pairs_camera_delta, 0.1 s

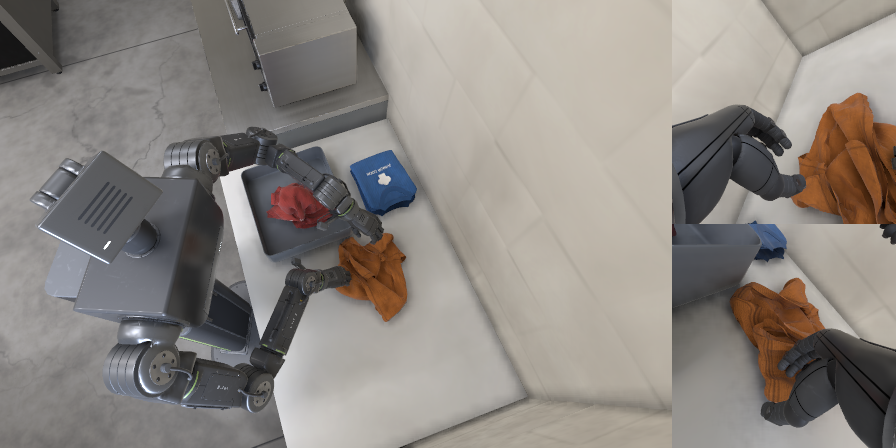R -3 180 1208, 6 40 92, 91 -41 12, 39, tips 12 14 104, 18 65 105, 4 66 105, -10 66 102, -23 68 92. L 88 40 1092, 13 43 89, -89 -35 30, 32, tips 13 -17 105, 17 -61 105, 3 -61 106, -11 -62 102, -23 -63 92. Base. Camera 1208, -5 -40 -92

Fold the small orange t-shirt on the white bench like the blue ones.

R: position x=+1 y=+6 z=+16 rotation rx=+0.0 ry=+0.3 rz=+0.8 grip=+1 thumb thumb_x=+0 thumb_y=+0 thumb_z=+0 ring ring_x=+0 ring_y=+0 ring_z=+0 little little_x=+0 little_y=+0 little_z=+0 | L: position x=+0 y=+0 z=+0 grip=-1 thumb thumb_x=+0 thumb_y=+0 thumb_z=+0 index index_x=+0 index_y=+0 index_z=+0 middle middle_x=+0 middle_y=+0 middle_z=+0 ring ring_x=+0 ring_y=+0 ring_z=+0 little little_x=+0 little_y=+0 little_z=+0 | base forward=+0 left=+0 turn_left=+0.0
